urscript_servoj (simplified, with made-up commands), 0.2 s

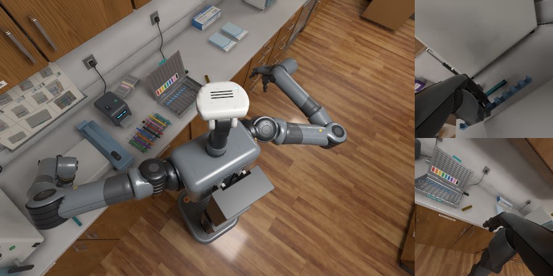R joints -62 62 61 136 83 -60 8, 345 -495 248, 0 0 -100, 100 0 0, 96, tips 17 -13 122, 29 106 123, 6 107 125, -18 107 121. L joints 79 103 -118 91 -110 67 -55, 357 623 70, 1 2 -100, 37 -93 -1, 1, tips 16 -37 123, 24 -55 125, 6 -55 124, -13 -42 57. Torso joints 757. Base. Camera -150 187 1121, 36 -26 -90, -52 -85 4
right: servoj([-1.0762, 1.0809, 1.0571, 2.3768, 1.4426, -1.0458, 0.1382])
right: rq_move(0)
right: set_thumb([0.017, -0.013, 0.122])
right: set_index([0.029, 0.106, 0.123])
right: set_middle([0.006, 0.107, 0.125])
right: set_ring([-0.018, 0.107, 0.121])
left: servoj([1.3831, 1.8042, -2.0677, 1.5877, -1.9205, 1.1704, -0.9546])
left: rq_move(251)
left: set_thumb([0.016, -0.037, 0.123])
left: set_index([0.024, -0.055, 0.125])
left: set_middle([0.006, -0.055, 0.124])
left: set_ring([-0.013, -0.042, 0.057])
set_torso([0.757])
set_base([0.000, 0.000, 0.0000])

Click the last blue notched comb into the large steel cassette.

left: servoj([1.4470, 1.8583, -2.0072, 1.6827, -1.9285, 1.2732, -0.9909])
left: rq_move(255)
left: set_thumb([0.021, -0.068, 0.108])
left: set_index([0.023, -0.039, 0.117])
left: set_middle([0.006, -0.043, 0.117])
set_base([0.000, 0.000, -0.0001])
